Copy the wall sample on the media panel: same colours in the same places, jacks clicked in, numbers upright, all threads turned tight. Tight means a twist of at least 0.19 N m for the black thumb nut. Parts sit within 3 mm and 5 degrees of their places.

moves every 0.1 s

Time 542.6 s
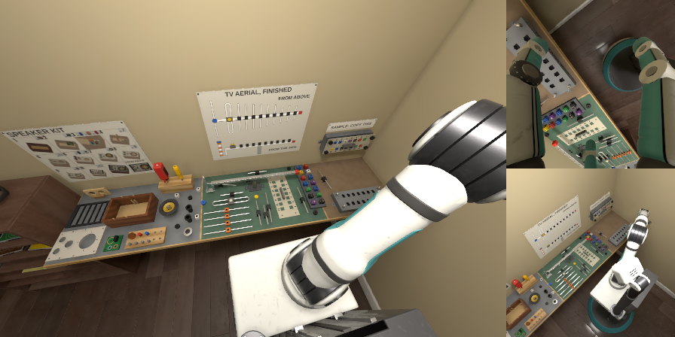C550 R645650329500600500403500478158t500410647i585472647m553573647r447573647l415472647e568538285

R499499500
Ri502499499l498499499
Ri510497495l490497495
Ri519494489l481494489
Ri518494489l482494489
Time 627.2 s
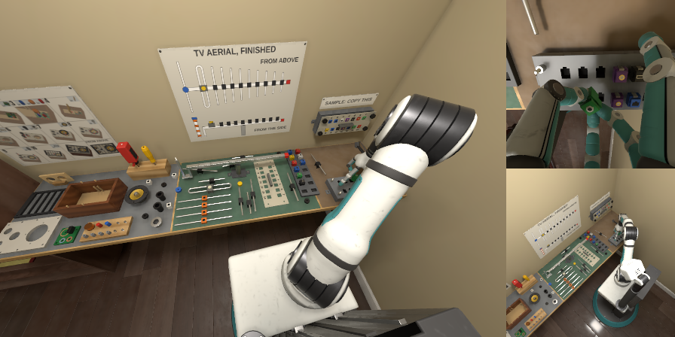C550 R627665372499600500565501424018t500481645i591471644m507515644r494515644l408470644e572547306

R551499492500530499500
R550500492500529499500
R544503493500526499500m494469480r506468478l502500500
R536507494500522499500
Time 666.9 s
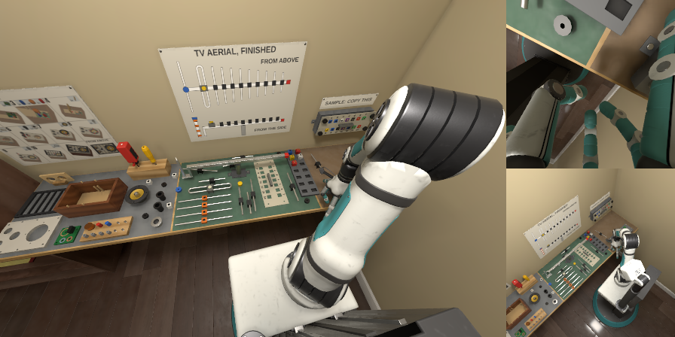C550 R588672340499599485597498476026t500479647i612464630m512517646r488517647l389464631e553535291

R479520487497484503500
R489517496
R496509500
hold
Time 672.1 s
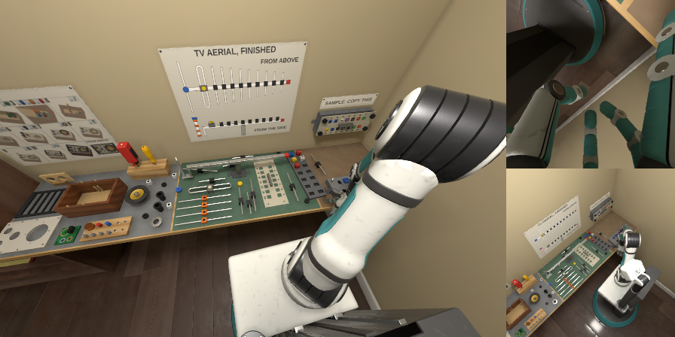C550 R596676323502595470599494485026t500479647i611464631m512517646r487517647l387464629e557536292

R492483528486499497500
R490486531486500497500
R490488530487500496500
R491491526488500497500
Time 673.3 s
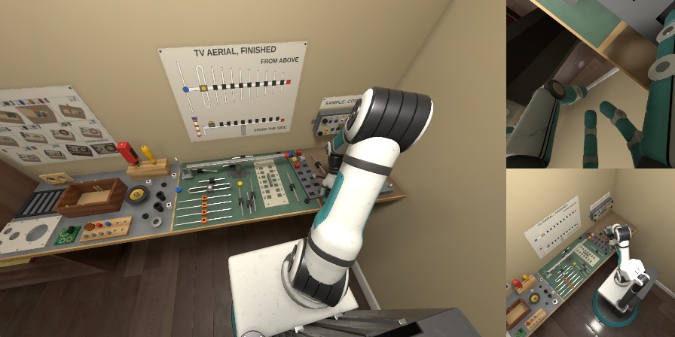C550 R591673339509582444598483490026t500479647i612464630m512517646r487517647l387464629e558545311

R504499482i501500499
R505499479i501500499
R505499478
R505500478
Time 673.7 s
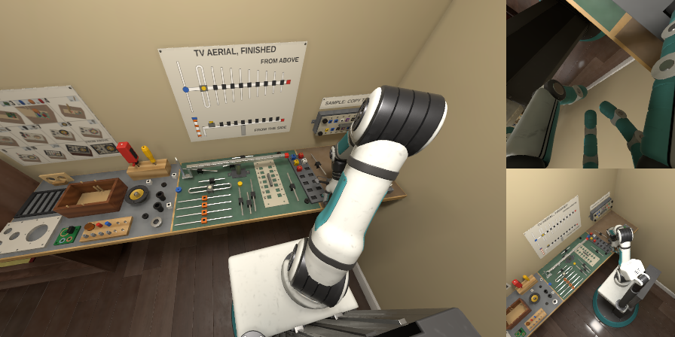C550 R593673332509582444598483490026t500479647i616462626m512517646r487517647l387464629e559543307

R504500479
R504499480i498501502
R504499482
R503500486i496502504
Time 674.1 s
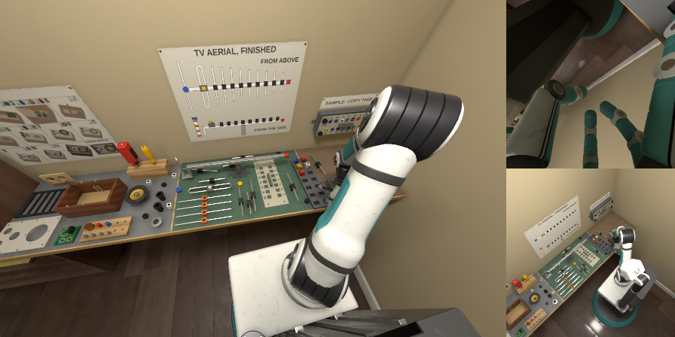C550 R594673324508583444598483490026t500479647i617462624m512517646r487517647l387464629e559541303

R502500491
Ri497502503
Ri497502503
Ri496502503
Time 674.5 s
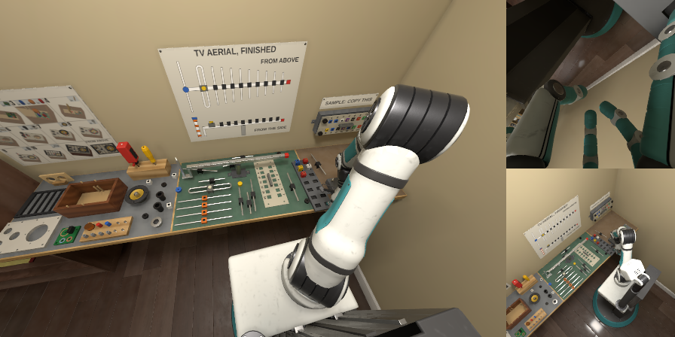C550 R595673321509583444598483490026t500479647i614463628m512517646r487517647l387464629e559540302

Ri496502503
Ri498501501
Ri499501500
Ri500500498
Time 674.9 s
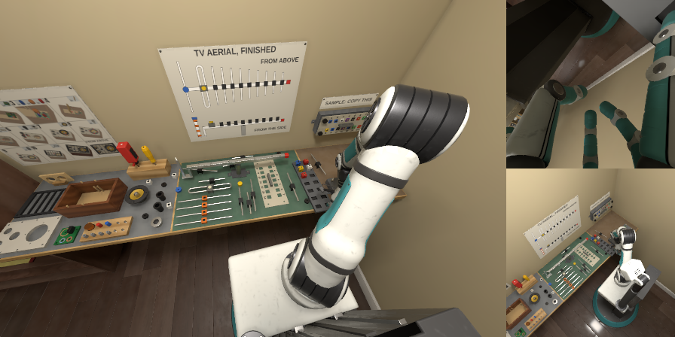C550 R595673321509583444598483490026t500479647i611464631m512517646r487517647l387464629e559540302

Ri502500497
Ri503499496
Ri504499494
Ri505498493
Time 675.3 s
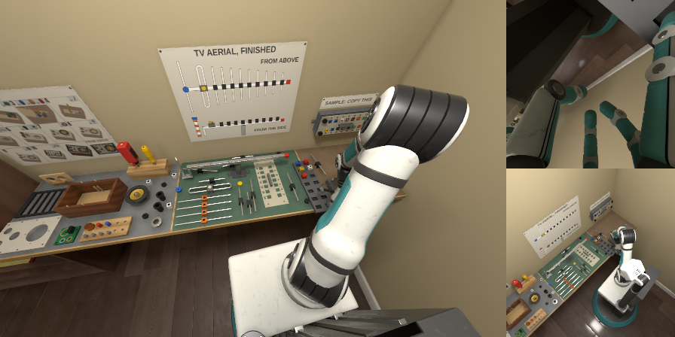C550 R595673321509582444598483490026t500479647i611464631m512517646r487517647l387464629e559540302

Ri506498492
R500499501i507498491
R499499504i508498490
R499495504i508498490
R500489502i506498492
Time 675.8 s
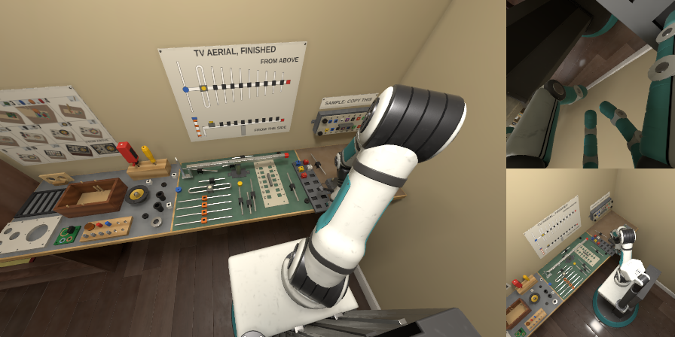C550 R595672322509582443598483490026t500479647i613464629m512517646r487517647l387464629e559541303

R500484501i506497492
R500483500i504498494
R500483500t500497500i501499499m502503500r498503500
R499482500t500495500i500499500m503504500r497504500
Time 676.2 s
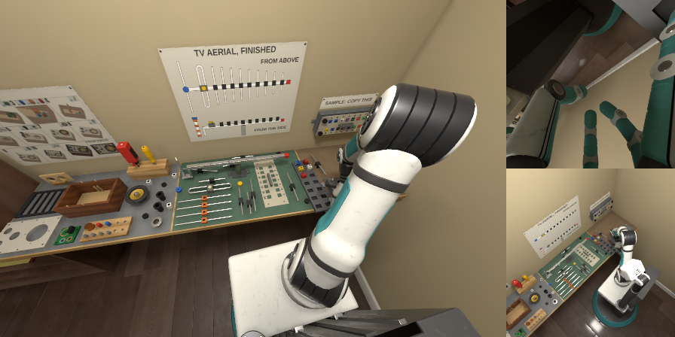C550 R595666322509582444598483490026t500479647i615463627m512517646r487517647l387464629e556538298

R496484509502498501500i499500500
R490488523507496503500i498501502
R484495536511494505500i499501501
R481502544513493507500
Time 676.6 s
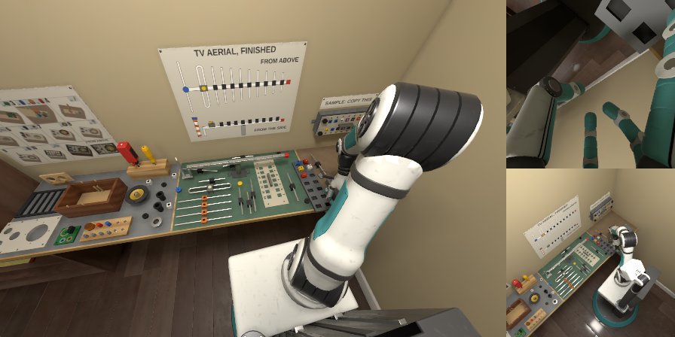C550 R591660332508587452599487494036t500474647i613463629m515521646r485521647l387464629e553536295

R480508549515492507500
R480510550515491506500
R479510550515491506500
R479510550516491506500
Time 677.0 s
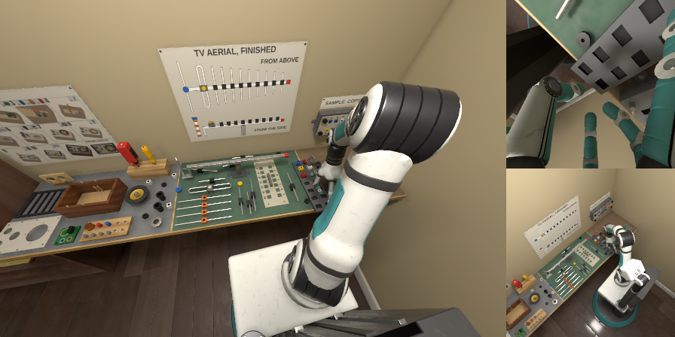C550 R582664354505596472600497505036t500474647i613463629m515521646r485521647l387464629e551538300

R479510550517491505500
R479511549516491504500
R482511547514492503500
R486511542511495503500
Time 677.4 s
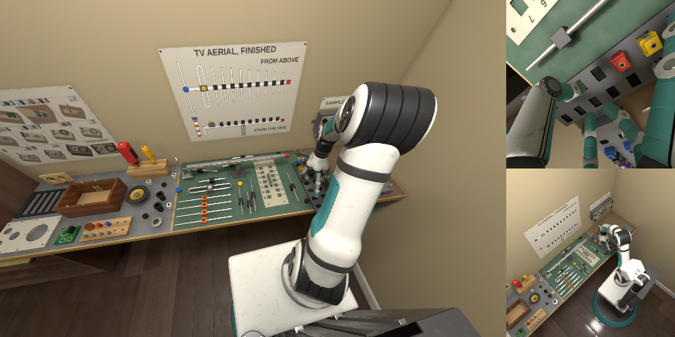C550 R574669374501600492599500517036t500474647i613463629m515521646r485521647l387464629e550540306

R490510533507497502500
R495508523
R498505513
hold
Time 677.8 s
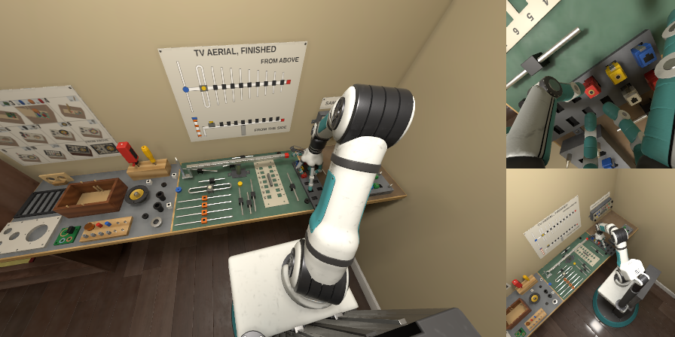C550 R570673387500600500598500521036t500474647i613463629m515521646r485521647l387464629e551544312

hold
hold
hold
R499507500
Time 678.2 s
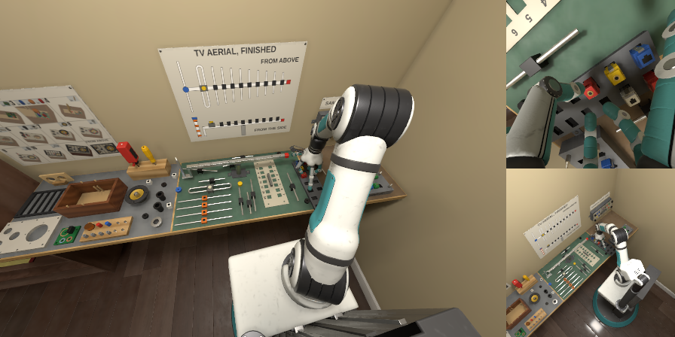C550 R570673388500600500598500521036t500474647i613463629m515521646r485521647l387464629e551544313

R498515501
R499518500
R500515499t500502500m499499500r501498500
R500509499t500506500m497496500r503496500
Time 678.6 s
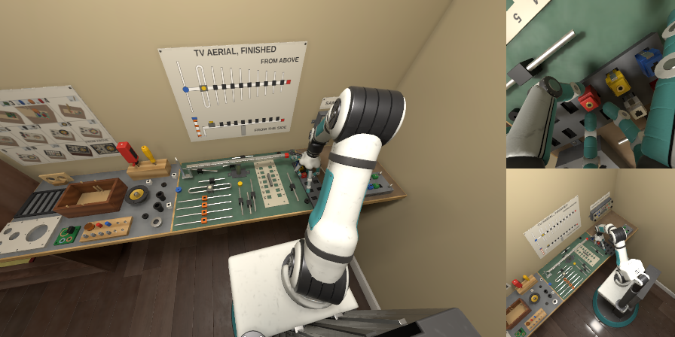C550 R569680388500600500598500521036t500474647i613463629m515521646r485521647l387464629e552547316

R500502499m495493500r505493500
Rt500506500m497496500r503496500
Rm497496500r504495500
Rt500510495i499500501m496494496r505494496l501500501
